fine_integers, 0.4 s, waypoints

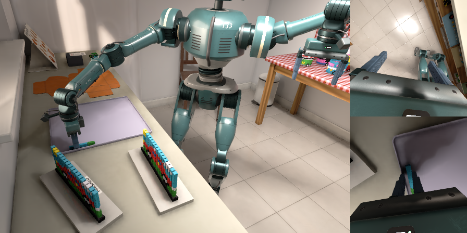R 581 -427 30, 0 1 -100, -69 -72 -1, 19. L 347 392 361, 0 0 -100, 0 -100 0, 110. Base. Camera 1187 164 628, -82 -24 -51, -31 95 4
58066,-42738,2971,-29064,11724,-24,1923,34732,39203,36101,31405,13,26,11000,0,0,0

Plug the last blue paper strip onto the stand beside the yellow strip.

57577,-43221,1923,-29078,11692,-2,1928,34820,39112,36118,31416,13,6,11000,2,-18,-7
